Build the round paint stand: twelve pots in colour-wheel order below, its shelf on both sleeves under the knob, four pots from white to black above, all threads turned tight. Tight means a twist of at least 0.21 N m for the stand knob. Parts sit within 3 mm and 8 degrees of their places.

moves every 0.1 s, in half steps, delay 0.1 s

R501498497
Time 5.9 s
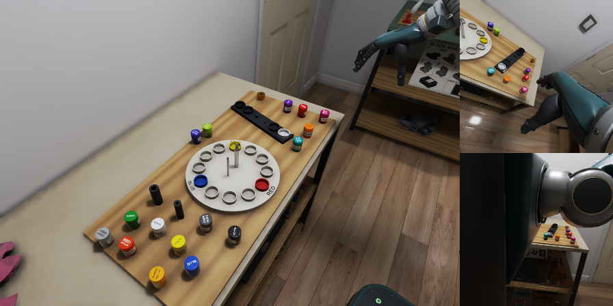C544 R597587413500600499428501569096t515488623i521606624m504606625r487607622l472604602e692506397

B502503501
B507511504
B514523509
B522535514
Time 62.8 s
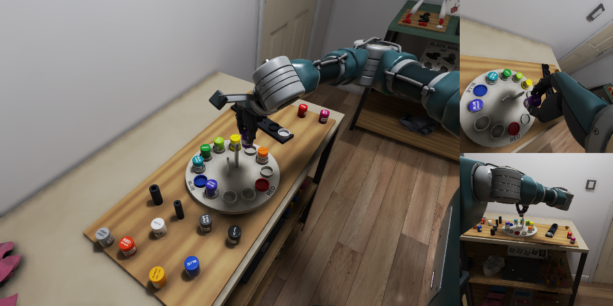C544 R506604369500600500476500597023t515528624i524565625m506565625r490543556l478542551e575566396

R451510407e410442474
R457542419e422456468
R473570446e446466475
R485584469e466474482
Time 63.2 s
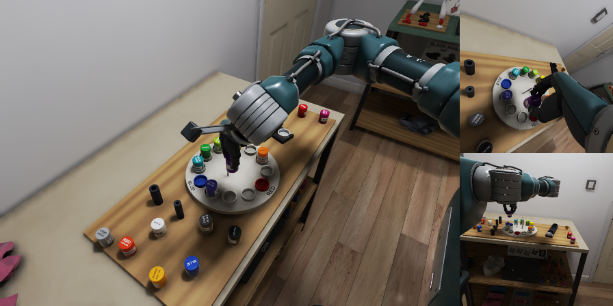C544 R497611353501600500476500597023t515528624i524565625m506565625r490543556l478542551e558556390

R497584488e483502490
R499564494
R501548496
R500532497
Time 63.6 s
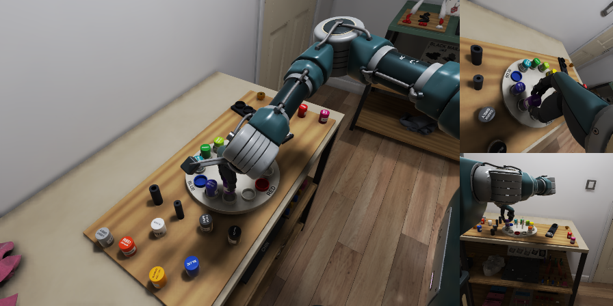C544 R497625352501600499476501597023t515528624i524565625m506565625r490543556l478542551e555558388

R500518497
R502510497
R501504498
hold
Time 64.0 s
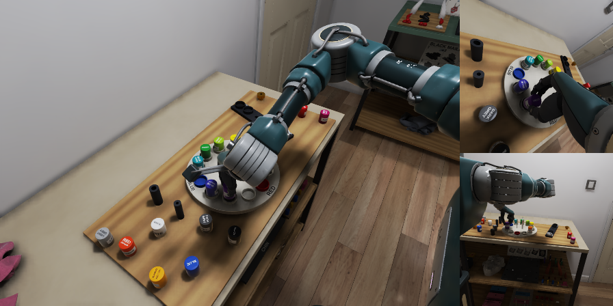C544 R497628352501600499476501597023t515528624i524565625m506565625r490543556l478542551e555560388

hold
hold
R501500496502498501500
R502502497
R502506497
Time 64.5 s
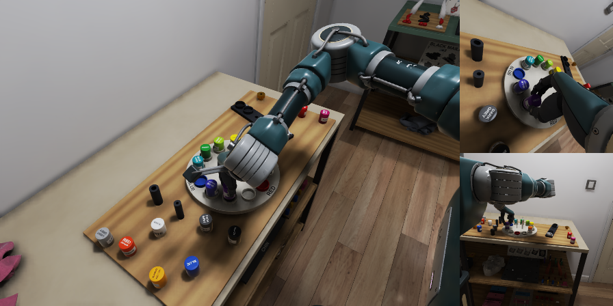C544 R497629352500600500475500597023t515528624i524565625m506565625r490543556l478542551e555561388

R501510498
R501512498
R501512498
R500510497
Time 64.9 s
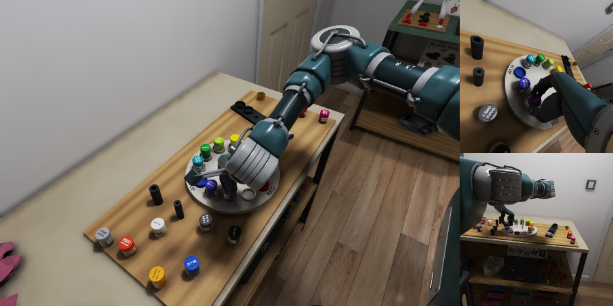C544 R497631352500600500475500597023t515528624i524565625m506565625r490543556l478542551e555562388

R500510497
hold
hold
Rt502525491m499487495
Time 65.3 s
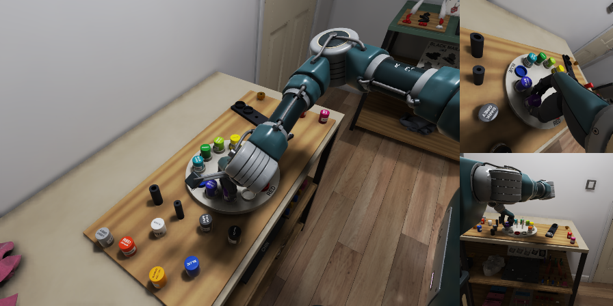C544 R497632352500600500475500597023t515528624i524565625m506565625r490543556l478542551e555563388

R500500497500498500500t501512497i499493498m500493498
Rt500499500i500501500m501500500
R502500497500498500500m500501500
R502498497t500499500i500502500m500502500
R500494497t500499500i500502500m500502500
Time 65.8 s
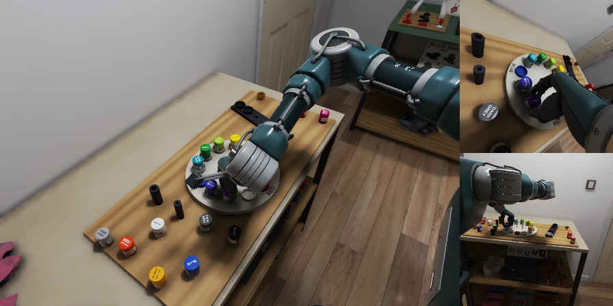C544 R497632352500600500474500597027t515525624i524567626m506567625r490543556l478542551e555563388

R500486497t500497500i500503500m500503500
R500472497t500492500i500509500m500509500r500500503l500500502e504480505
R499464494t500491500i500510500m500510500r500498506l501498505e500474503
R485462477500496500500m500507500r500496505l501497505
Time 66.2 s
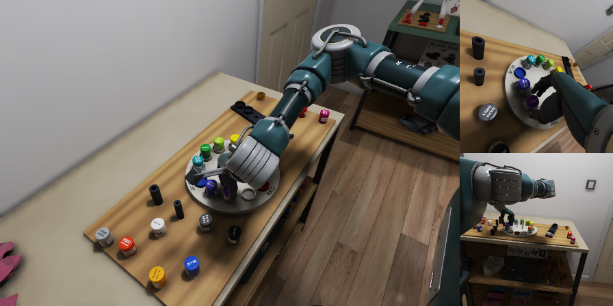C544 R497628352500600500474500597042t515519624i524575626m507575625r490543559l478541553e555559389

R469466455500488500500r500498505l501498505
R452476433500478500500r500501503l500500503
R443488419500470500500i499500500r500501503l500500502e440494454
R441496415500466500500r500500502l500500502e443494453
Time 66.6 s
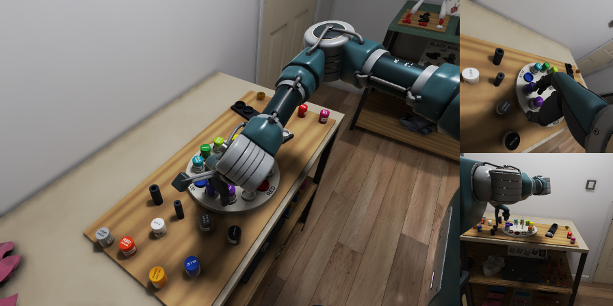C544 R488623340500600500461501592048t515515624i524578626m507578625r490541564l478540558e546557382

R444500417500464500500e450498456
R446502421500464500500r500499501e456502458
R447500424500464503500e459496458
R443500422500464503500
